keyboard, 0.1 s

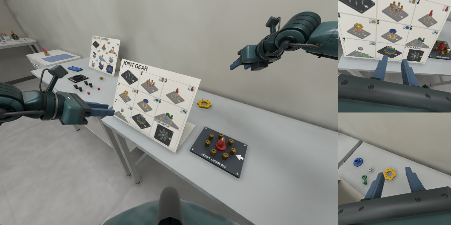R 288 172 501, -5 64 77, 100 -1 7, 50. L -206 252 317, 55 57 61, 74 0 -67, 32. Base. Camera 1296, 0 64 77, 100 0 0

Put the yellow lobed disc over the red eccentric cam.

R> a5 f9 w15 i1 q4
